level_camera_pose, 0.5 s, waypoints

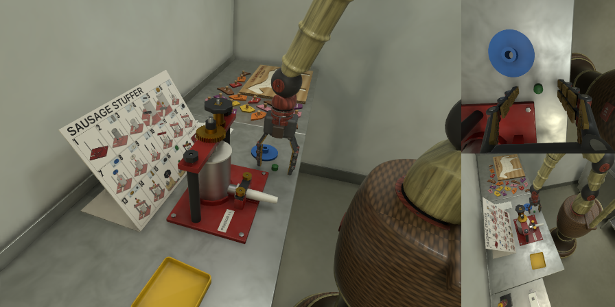R 156 538 700, 1 100 -1, 95 -1 -32, 90. Camera 560, 1 58 81, 100 -2 0
R539635425501600499595499468090

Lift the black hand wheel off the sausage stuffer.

R539628425501600499595499468090
